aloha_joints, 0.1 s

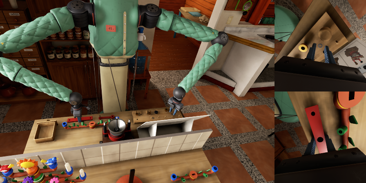R joints 65 62 -123 124 -138 57 -8, 411 -309 13, 0 0 -100, 100 -1 0, 32. L joints 65 72 -114 120 54 -55 1, 472 411 46, 0 0 -100, 87 49 0, 28. Torso joints 888. Base. Camera 1236 -127 975, -73 21 -65, 21 97 9
[1.139, 1.250, -1.990, 2.090, 0.943, -0.962, 0.021, 0.26, 1.142, 1.074, -2.145, 2.170, -2.404, 0.987, -0.137, 0.29, 0.888, 0.000, 0.000, 0.000]

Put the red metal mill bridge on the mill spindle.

[1.140, 1.251, -1.989, 2.091, 0.944, -0.963, 0.021, 0.26, 1.164, 1.081, -2.155, 2.189, -2.397, 0.996, -0.134, 0.19, 0.888, 0.000, 0.000, 0.000]
